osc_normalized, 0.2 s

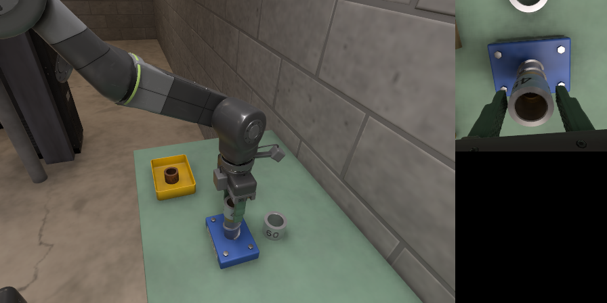R 622 45 133, 0 0 -100, -18 -98 0, 55. Camera 388 -299 600, 42 68 -60, 87 -49 5

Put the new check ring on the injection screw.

[0.000, 0.000, 0.000, 0.000, 0.000, 0.000, -0.08]
